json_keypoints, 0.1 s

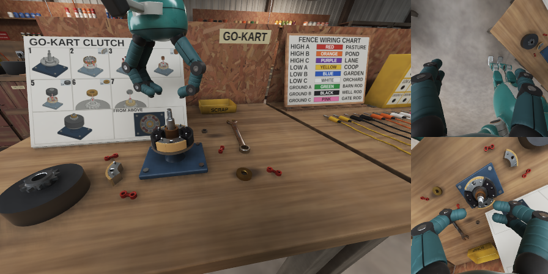R 401 -203 151, 0 -1 -100, 90 44 -1, 42, tips 0 -30 130, 12 29 131, -12 29 130. L 445 355 426, 0 0 -100, 0 -100 0, 126, tips 0 75 145, 12 -74 147, -12 -74 147. Base. Head -46 30. Camera 171 -65 212, 60 -62 -50, -72 -70 0
{"right": {"points": [401.2, -202.1, 270.8, 373.0, -216.7, 151.0, 428.7, -189.7, 150.6], "thumb": [0.0, -30.1, 129.6], "index": [11.5, 29.2, 130.6], "middle": [-11.5, 28.6, 130.4]}, "left": {"points": [444.7, 355.9, 545.9, 445.0, 282.4, 426.2, 445.0, 428.5, 425.6], "thumb": [0.0, 75.1, 145.4], "index": [11.5, -74.1, 146.5], "middle": [-11.5, -74.1, 146.5]}, "base": [0.0, 0.0, 0.000], "head": [-0.801, 0.519]}

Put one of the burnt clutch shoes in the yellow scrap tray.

{"right": {"points": [400.4, -203.0, 271.4, 371.7, -216.5, 151.5, 428.5, -191.6, 151.2], "thumb": [0.0, -30.0, 129.7], "index": [11.5, 29.6, 131.0], "middle": [-11.5, 28.1, 130.3]}, "left": {"points": [444.9, 355.9, 545.6, 445.2, 282.3, 425.9, 445.1, 428.4, 425.3]}}
